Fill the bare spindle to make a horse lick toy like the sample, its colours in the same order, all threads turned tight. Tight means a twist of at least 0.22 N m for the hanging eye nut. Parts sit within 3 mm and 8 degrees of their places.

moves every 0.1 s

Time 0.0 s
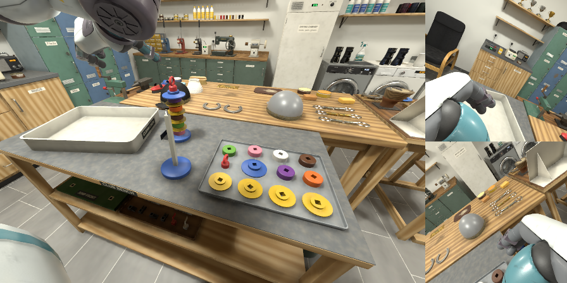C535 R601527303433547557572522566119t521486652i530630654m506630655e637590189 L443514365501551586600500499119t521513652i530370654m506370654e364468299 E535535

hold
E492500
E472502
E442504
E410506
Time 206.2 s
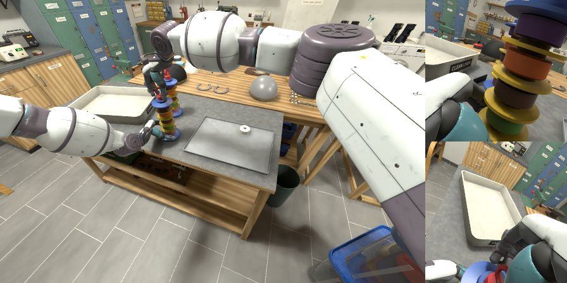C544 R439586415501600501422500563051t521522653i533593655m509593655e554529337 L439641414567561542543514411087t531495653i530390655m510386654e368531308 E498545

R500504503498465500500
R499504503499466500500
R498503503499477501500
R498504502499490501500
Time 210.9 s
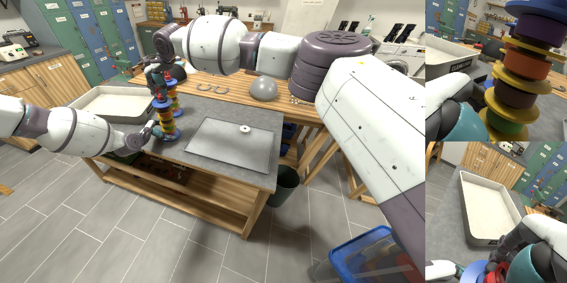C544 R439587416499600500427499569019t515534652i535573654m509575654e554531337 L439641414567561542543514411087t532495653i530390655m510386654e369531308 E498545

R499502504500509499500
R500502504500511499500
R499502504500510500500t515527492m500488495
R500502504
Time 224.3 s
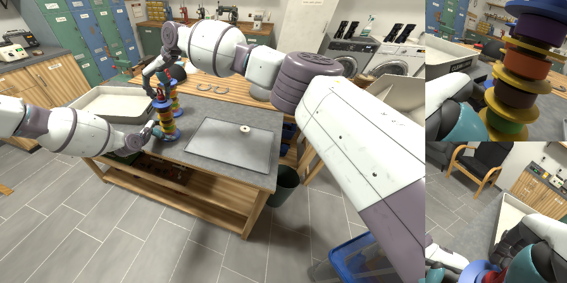C544 R439587416500600500404500527047t521525653i534592655m509593654e547541337 L439641414567561542543514411087t532495653i530390655m510386654e369532308 E498545

Rt500505500i500494500m500495500
Rt500505500i500494500m500494500
Rt500504500i500494500m500494500
Rt500501500i500494500m500495500
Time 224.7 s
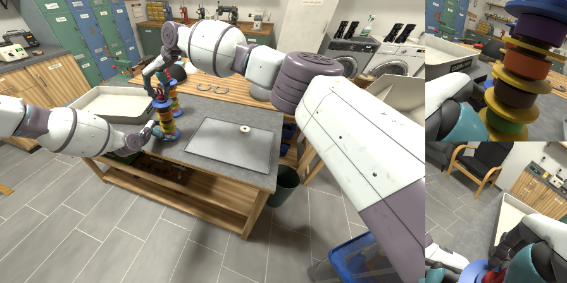C544 R439587416500600500404500527033t521530654i534583655m509585655e547541337 L439641414567561542543514411087t532495653i530390655m510385654e369532308 E498545

Rt500499500i500494500m500494500
Ri500494500m500494500
Ri500494500m500494500
Ri500494500m500494500
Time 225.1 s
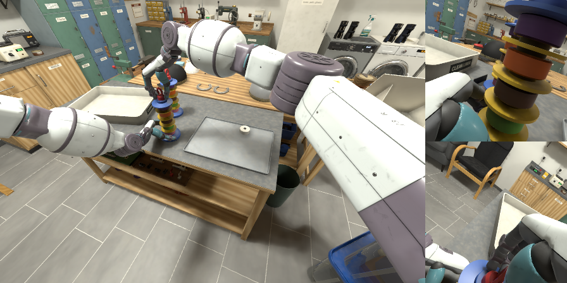C544 R439587416500600500404500527028t521529654i534577655m509578655e547541337 L439641414567561542543514411087t532495653i530390655m510386654e369532308 E498545

Ri500499500m500494500
Rm500494500
Rm500494499
Rt500509498i499494498m500497498
Rt501519496i498489497m499493496
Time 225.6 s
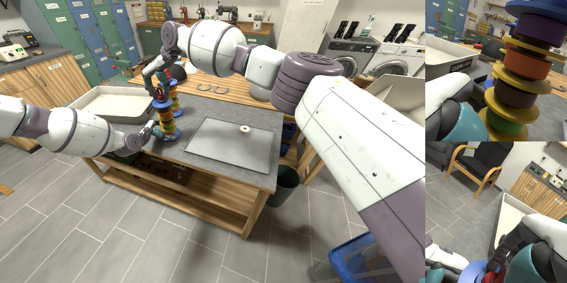C544 R439587416500600500404500527025t521529653i534576655m509573655e547541337 L439641414567561542543514411087t532495653i530390655m510386654e369532308 E498545

Rt502528492i498485495m499489494
Rt502521495i498489497m499491496
Rt502519495
hold
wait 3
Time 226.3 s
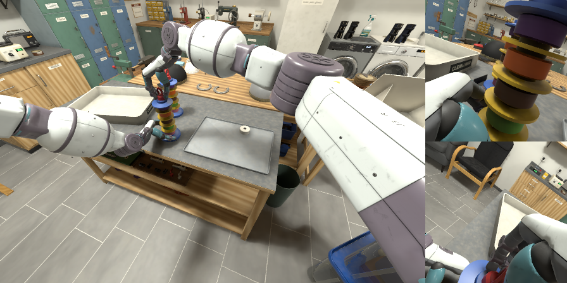C544 R439587416499600500404499527021t521532653i534574655m509572654e547541337 L439641414567561542543514411087t532495653i530390655m510386654e369532308 E498545

hold
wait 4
R500502503500506499500
R500502503500511499500
R500502504500513500500t503522494i498488496e510489500
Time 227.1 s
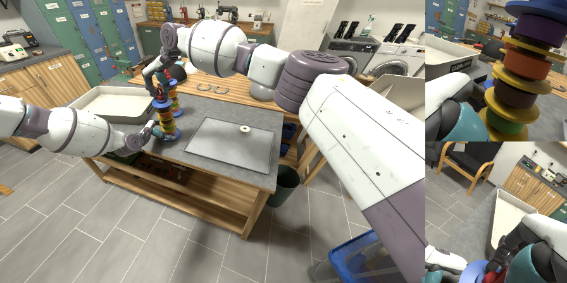C544 R439587416500600500407500537021t519532653i534574655m509572654e549540337 L439641414567561542543514411087t532495653i530390655m510386654e369532308 E498545

R500502504500513500500t504525493i498487495m499490495
R500502504500514500500t506527492i498486495m499488494
R500502504500514499500i497486495
R500502504500514499500t509527492
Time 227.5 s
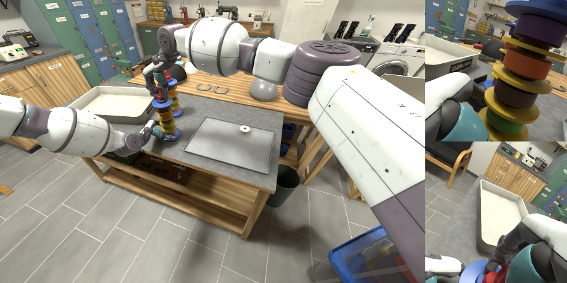C544 R439587416500600500416500554020t516532653i535573654m509572654e553536337 L439641414567561542543514411087t532495653i530390655m510385654e369531308 E498545

R500502504500514499500
R500501504500514500500e502485499
R500501503500513500500t512527492
R499501503500508499500
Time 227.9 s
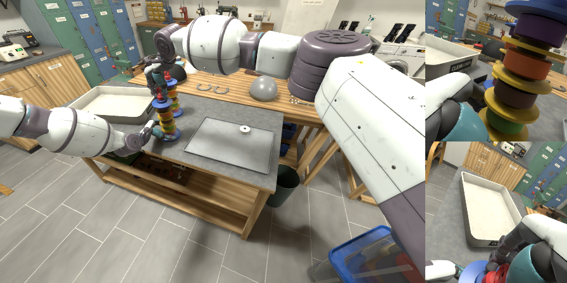C544 R439587416499600500426499567019t515533652i534573654m509572654e554531337 L439641414567561542543514411087t532495653i530390655m510386654e369532308 E498545

R499501503
Rt514527493
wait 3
R499501502t514527492i497486495
R499500502
hold
hold
R498500502500507499500t515528492m499489495
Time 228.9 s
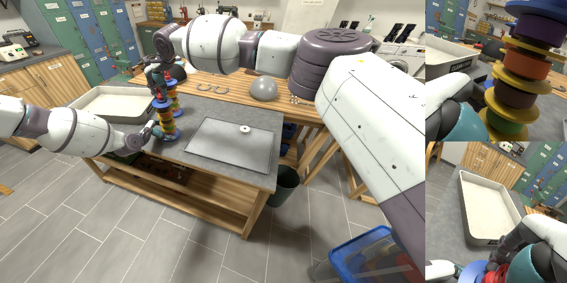C544 R439587416500600500427500569020t517533653i534573655m509572654e554530337 L439641414567561542543514411087t532495653i530390655m510386654e369531308 E498545

R499500502500513500500
R498500502500515500500
R498500502500514499500
R497500502500509499500t516527492i496484494m500491496
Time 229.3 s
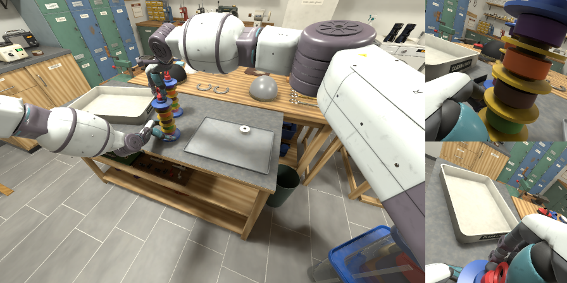C544 R439587416499600500439499579018t516533653i535573655m508570653e553527336 L439641414567561542543514411087t532495653i530390655m510386654e368532308 E498545

hold
R498500502t518527491
hold
R499502502500500500500
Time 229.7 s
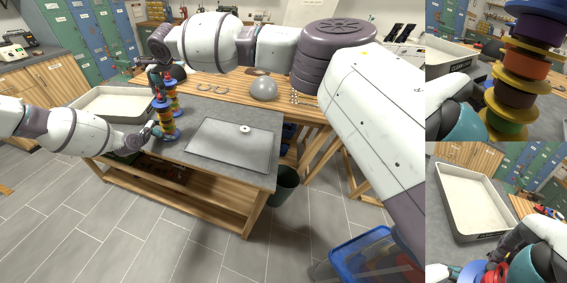C544 R439587416499600501442499581018t516534652i535573655m509570653e553527336 L439641414567561542543514411087t532495653i530390655m510386654e368532308 E498545

Rt519527491i496483493
hold
hold
R497501502499503499500t513523494i496485495m500493497
R497500502499505499500t507510498i498494498m500497499
